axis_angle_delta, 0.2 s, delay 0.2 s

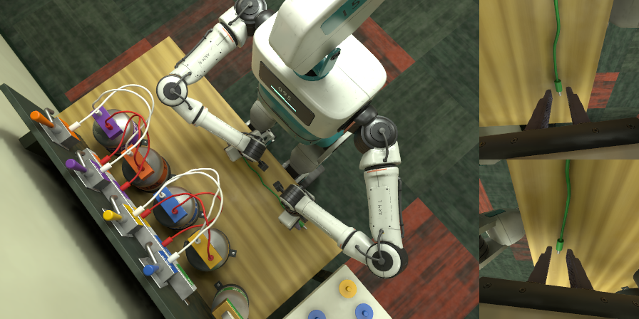R 257 -85 47, -7 -44 -90, 99 -15 0, 32. L 280 298 46, -4 33 -94, -100 -10 0, 32. Base. Camera 499 213 1354, -16 -17 -97, -75 67 0

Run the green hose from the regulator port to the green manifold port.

right position: 0.1 -0.1 -0.7; rotation: 0.97 -0.13 0.21 0.3
left position: 0.0 0.0 -0.7; rotation: -0.34 -0.86 -0.39 0.2
base: 0.0 0.0 0.0
